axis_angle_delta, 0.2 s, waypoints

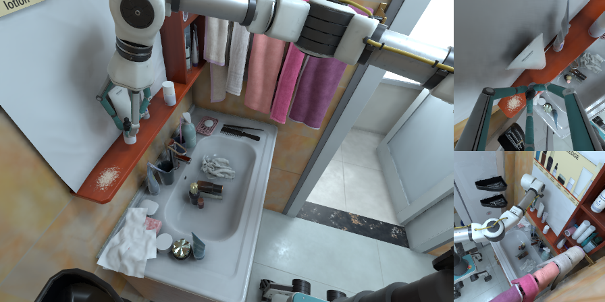R 775 -134 493, 30 6 -95, -93 -21 -31, 14, tips 0 -10 198, 13 8 199, -13 8 199. Base. Camera 453 211 895, 13 -65 -75, -96 -27 6

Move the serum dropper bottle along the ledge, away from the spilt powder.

position: 0.5 0.1 -0.4; rotation: -0.14 0.57 0.81 8.6; gripper: 0.0; thumb: 0.0 0.5 -0.2; index: -2.1 -0.6 -0.8; middle: 2.0 -0.6 -0.8
